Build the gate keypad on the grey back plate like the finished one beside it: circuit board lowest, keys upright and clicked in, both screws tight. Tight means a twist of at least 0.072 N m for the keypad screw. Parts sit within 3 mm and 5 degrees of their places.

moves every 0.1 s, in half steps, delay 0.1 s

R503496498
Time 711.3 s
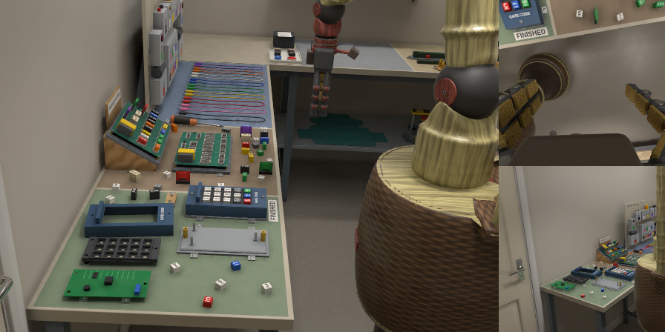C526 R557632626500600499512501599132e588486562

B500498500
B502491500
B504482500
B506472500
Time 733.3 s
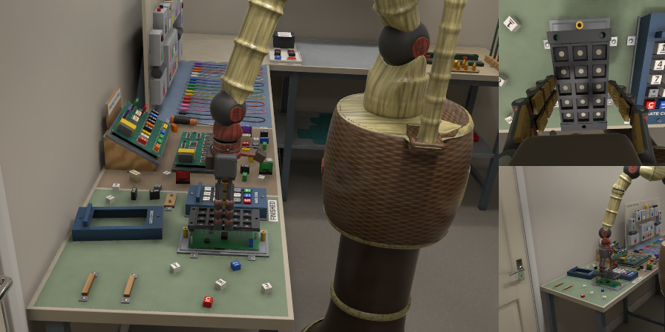C526 R495675546500600501500499600083e536512568

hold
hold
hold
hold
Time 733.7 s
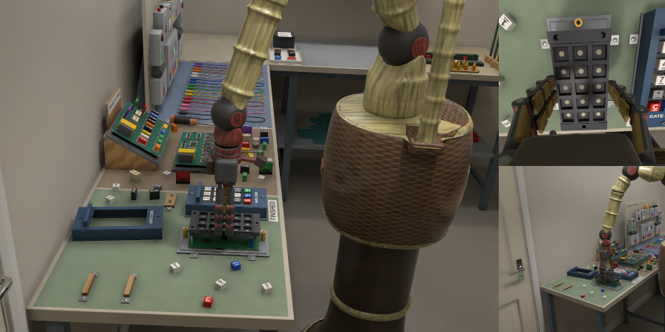C526 R495678546500600501501499600083e535514568

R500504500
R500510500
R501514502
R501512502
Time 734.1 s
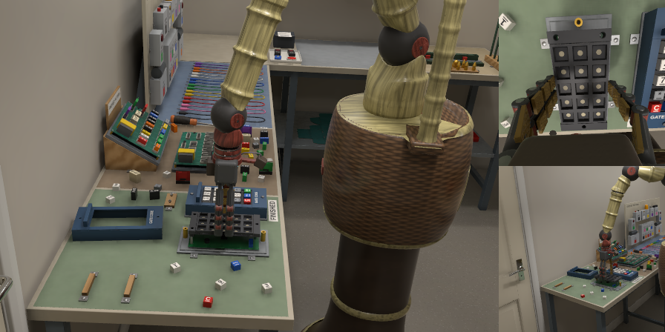C526 R495679546500600501501499600083e534515567

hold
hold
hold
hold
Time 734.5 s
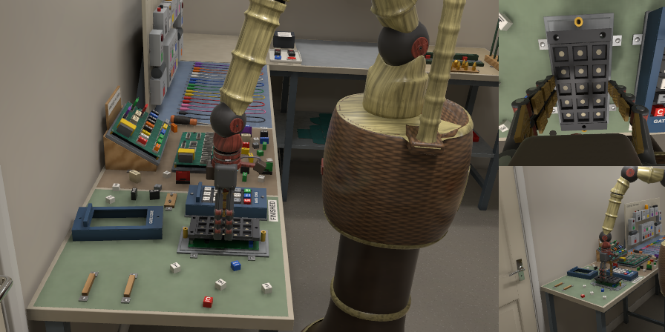C526 R495681546500600501501499600083e533516567

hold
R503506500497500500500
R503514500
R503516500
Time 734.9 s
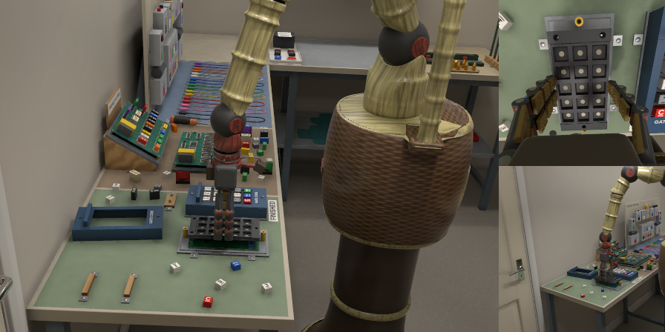C526 R495682546500600500501500600083e533517567

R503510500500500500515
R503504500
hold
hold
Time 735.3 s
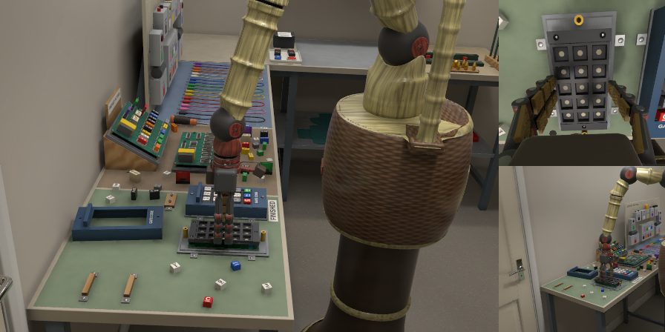C526 R495684546500600500501500600083e532519566

hold
hold
hold
hold
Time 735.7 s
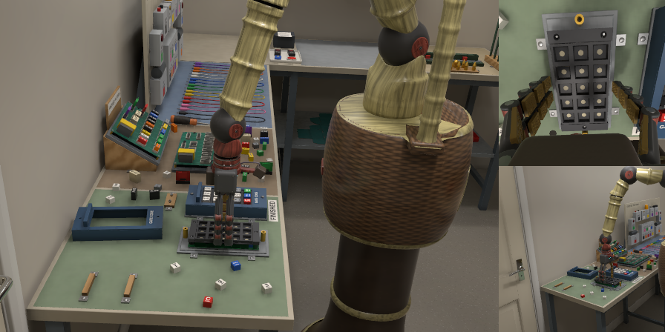C526 R495685545500600500501500600099e532519566

hold
hold
R501476502
R500456497500502500460
R500444473500512500460
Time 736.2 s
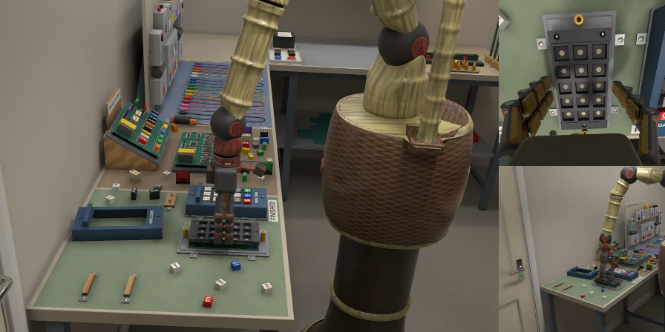C526 R495682545500600500501500600099e532518567

R505452445500526500460
R502470410500540500500
R499488390500550500500
R498498381499554498460
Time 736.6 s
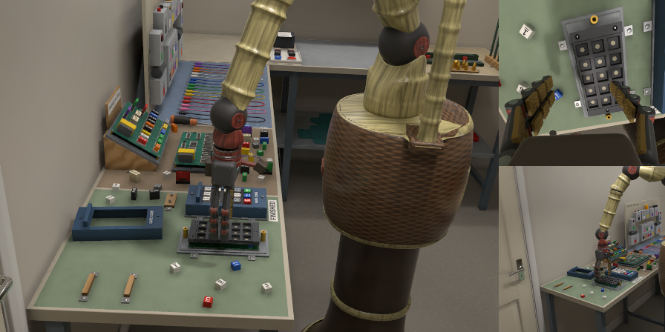C526 R495675532500600500521500598089e537513563

R500498387499552498460
R501494398497548500460
R503496412498542501460
R501506430498532501468
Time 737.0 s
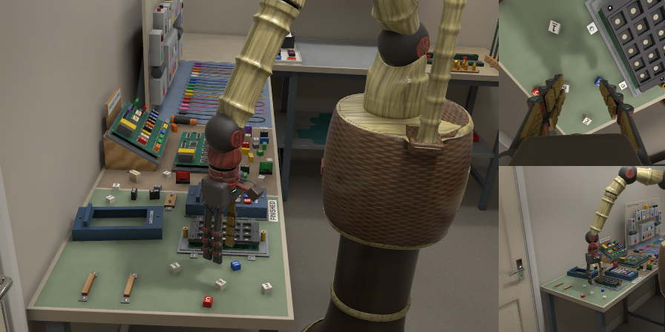C526 R495675510501600501554499584054e539519551

R501518450498524501500
R501526474497514500500
R501524492
R503514500
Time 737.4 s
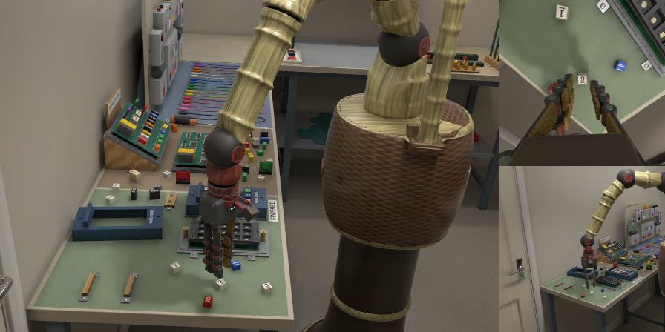C526 R495679501501600500566499575027e540524544

R502502503
hold
hold
hold
